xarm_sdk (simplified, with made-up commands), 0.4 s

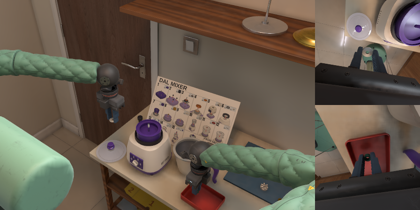R 656 -77 51, 0 0 -100, 100 1 0, 16. L 606 323 247, 0 0 -100, 4 -100 0, 26. Base. Camera -12 -413 1039, 62 50 -61, 63 -78 0
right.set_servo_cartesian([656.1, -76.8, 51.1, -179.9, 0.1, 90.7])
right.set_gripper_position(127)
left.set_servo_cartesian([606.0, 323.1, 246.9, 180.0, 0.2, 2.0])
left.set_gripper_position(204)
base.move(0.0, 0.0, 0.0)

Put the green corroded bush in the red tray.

right.set_servo_cartesian([661.1, -77.7, 23.7, -180.0, 0.0, 90.7])
right.set_gripper_position(3)
left.set_servo_cartesian([606.4, 322.7, 246.8, 180.0, 0.2, 2.0])
left.set_gripper_position(3)
